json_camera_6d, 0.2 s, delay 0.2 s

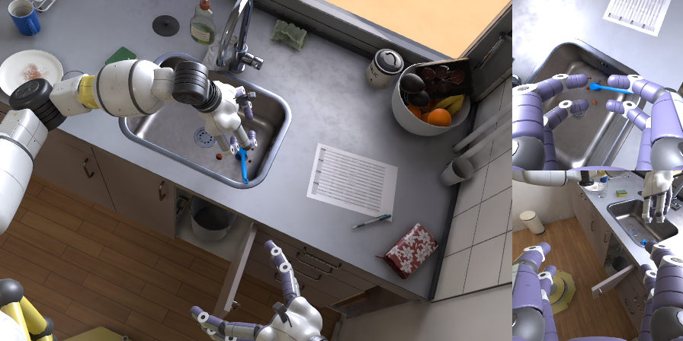R -39 279 1069, -63 -38 68, 73 -59 34, 202, tips 29 -117 235, 29 116 235, -29 116 235, -29 -116 235. L -40 -130 1409, 37 26 89, 13 94 -32, 37, tips 29 32 211, 29 -31 210, -29 -31 210, -29 32 211. Camera 2117, 16 -40 -90
{"right": {"position": [-0.039, 0.279, 1.069], "rotation": [-0.267, -0.712, -0.649, 0.733, -0.587, 0.343], "gripper": 0.202, "thumb": [0.029, -0.117, 0.235], "index": [0.029, 0.116, 0.235], "middle": [-0.029, 0.116, 0.235], "ring": [-0.029, -0.116, 0.235]}, "left": {"position": [-0.040, -0.130, 1.409], "rotation": [0.920, -0.234, -0.314, 0.127, 0.937, -0.325], "gripper": 0.037, "thumb": [0.029, 0.032, 0.211], "index": [0.029, -0.031, 0.210], "middle": [-0.029, -0.031, 0.210], "ring": [-0.029, 0.032, 0.211]}}

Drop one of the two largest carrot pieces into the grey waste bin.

{"right": {"position": [-0.040, 0.278, 1.069], "rotation": [-0.267, -0.712, -0.649, 0.732, -0.588, 0.344], "gripper": 0.202, "thumb": [0.029, -0.117, 0.235], "index": [0.029, 0.116, 0.235], "middle": [-0.029, 0.116, 0.235], "ring": [-0.029, -0.116, 0.235]}, "left": {"position": [-0.070, -0.110, 1.511], "rotation": [0.900, -0.215, -0.380, 0.075, 0.934, -0.351], "gripper": 0.038, "thumb": [0.029, 0.032, 0.211], "index": [0.029, -0.032, 0.211], "middle": [-0.029, -0.032, 0.211], "ring": [-0.029, 0.031, 0.211]}}
